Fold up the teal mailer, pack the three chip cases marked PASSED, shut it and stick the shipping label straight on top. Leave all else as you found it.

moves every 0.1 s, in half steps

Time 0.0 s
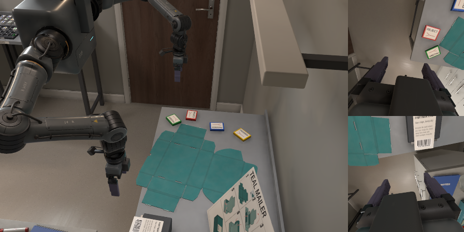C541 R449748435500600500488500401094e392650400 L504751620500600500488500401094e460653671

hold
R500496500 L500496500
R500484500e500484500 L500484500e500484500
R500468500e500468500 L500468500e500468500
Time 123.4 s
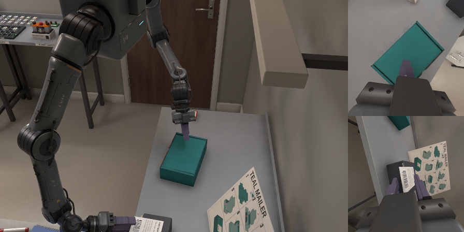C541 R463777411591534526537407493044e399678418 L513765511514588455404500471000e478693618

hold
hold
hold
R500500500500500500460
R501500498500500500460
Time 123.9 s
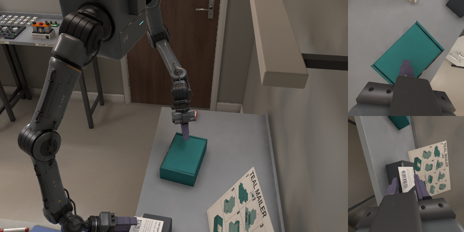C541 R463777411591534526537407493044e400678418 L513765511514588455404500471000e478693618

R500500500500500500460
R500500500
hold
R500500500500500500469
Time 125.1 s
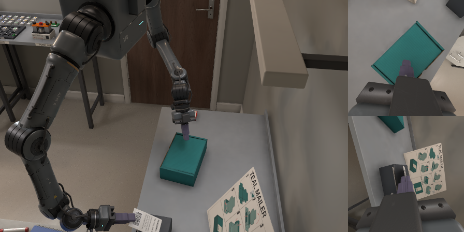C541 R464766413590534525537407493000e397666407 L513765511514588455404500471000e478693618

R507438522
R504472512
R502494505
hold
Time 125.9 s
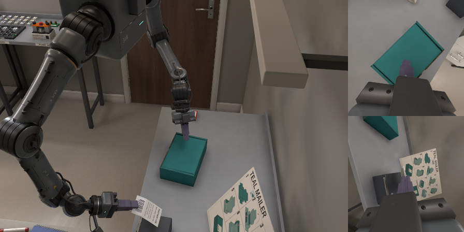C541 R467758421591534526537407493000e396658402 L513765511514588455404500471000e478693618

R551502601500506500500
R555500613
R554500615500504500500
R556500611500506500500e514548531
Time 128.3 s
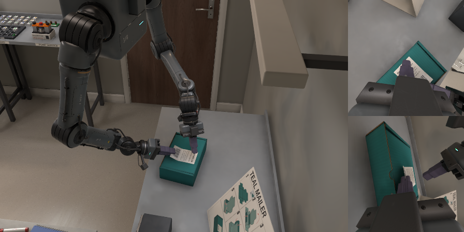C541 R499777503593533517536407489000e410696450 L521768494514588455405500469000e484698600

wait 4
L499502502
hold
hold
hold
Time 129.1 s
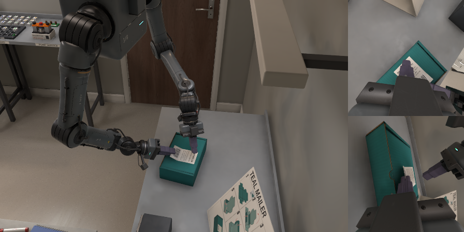C541 R499777503593534517536407489000e410696450 L521768494514588455405500469000e484698600

L496528499
L492554499500502500500
L494556500
L500544500
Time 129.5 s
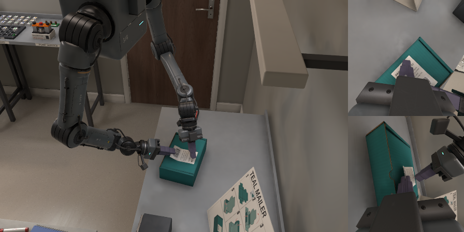C541 R499777503593534517536407489000e410696450 L520777494514588455405500470000e484698598

L500524500
R497500501500500500512
R497496501
R497492501
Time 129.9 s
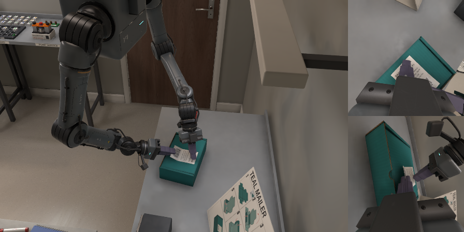C541 R500777503593534516536407489000e410696450 L521778494514588455405500470000e484698598

hold
hold
hold
R491498501499500502500
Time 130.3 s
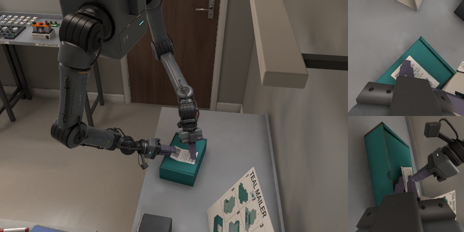C541 R500776503593533516535407489012e410696449 L521778494514588455405500470000e484698598

R474494501502500507500
R452486498504500512528
R431474479505502521500
R419462458508502526500 L497518503
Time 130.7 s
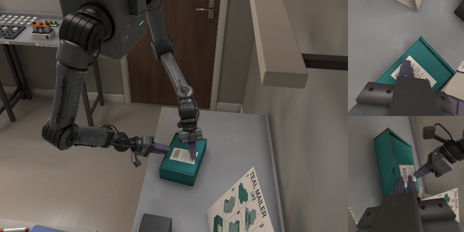C541 R490773502589542517544411486012e403692442 L521778494514588455405500470000e484698598

R426450429509502529500e458434385 L492500504
R441446411509500529500 L485482507
R459454424509500522500 L464478511
R476468449505502515500 L450494516
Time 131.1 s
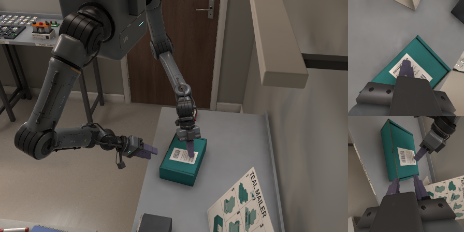C541 R476762485579558519561423481040e396677418 L517775495514588455405500470000e482698601

R487486476 L458522517
R496496492501500503500 L483536507
L497526501
L497520501
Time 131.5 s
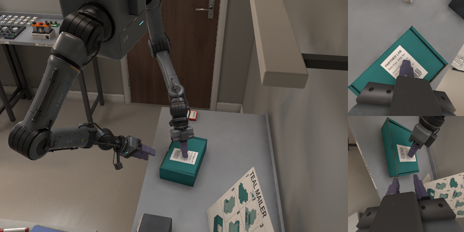C541 R475760482577561520564426480040e396673415 L511778497514588455405500470000e480698603

hold
hold
hold
L497516503
L494498504
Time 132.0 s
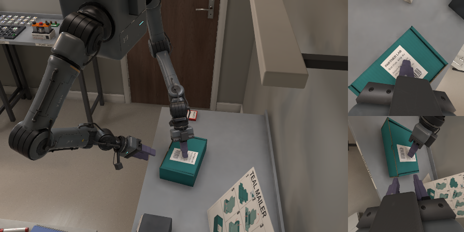C541 R475760482577561520564426480040e396673415 L511778497514588455405500470000e480698603

L485478505
L466476511
L450494516
L459522513
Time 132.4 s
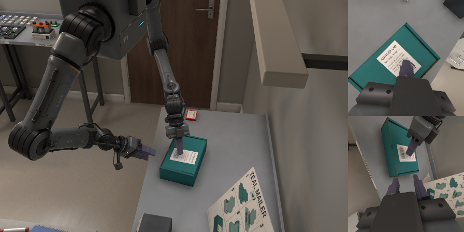C541 R475760482577561520564426480040e396673415 L505775499514588455405500470000e477697607

L482538504
L498528499
hold
hold
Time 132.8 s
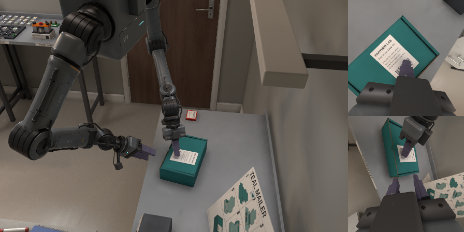C541 R475760482577561520564426480040e396673415 L502779499514588454405500470000e476697607

hold
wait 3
R494486487500500500540 L497500508502494501500
R491472473500500500540 L499478515502488501540
R489466466500500500540 L504450531500480500540e492484540
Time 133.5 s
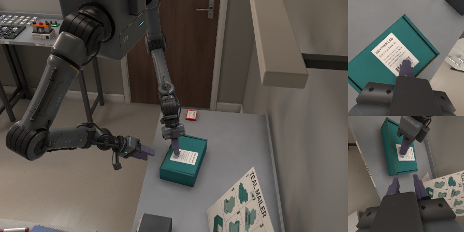C541 R474757479577561520564426480040e395670412 L502777501516588456406500466000e475697608

R492468469501500498540 L512432555500474500540
R495480483501500498540 L515438582500472500540
R498494495500500500540 L514448596500470500540
R499500502500500500530 L514452603500470500540
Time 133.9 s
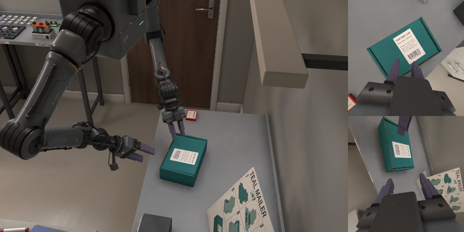C541 R473753475577560520564426479079e395665408 L505763517525588460415500447040e472690624

L515456599500470500540
R500502500 L513466577500478500539
L508478550501486498500
L505490523501492498500
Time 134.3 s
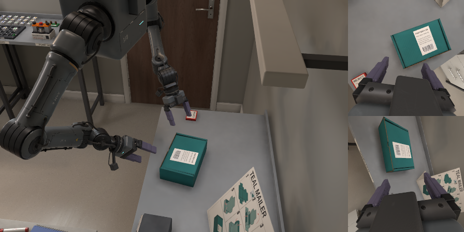C541 R473753475577560520564426479094e395665408 L507756534531588465425500433094e470681637

L502498507
hold
hold
hold
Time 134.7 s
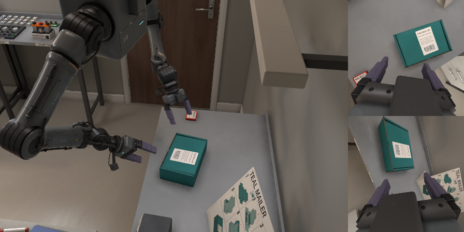C541 R473753475577560520563426479094e395665408 L508755535532588465426500432094e470681638

hold
hold
hold
hold
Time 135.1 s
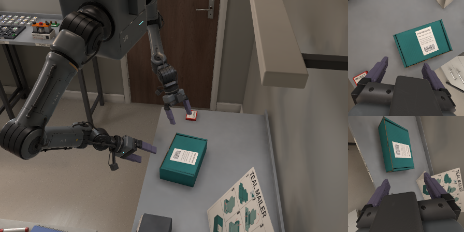C541 R473753475577560520563426479094e395665408 L508755535532588465426500432094e470681638

hold
hold
hold
hold
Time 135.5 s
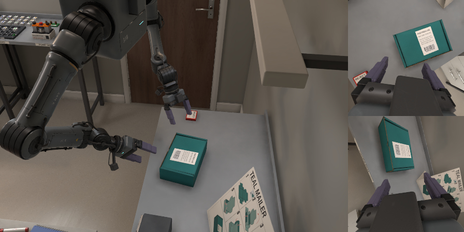C541 R473753475577560520563426479094e395665408 L508755535532588465426500432094e470681638

done
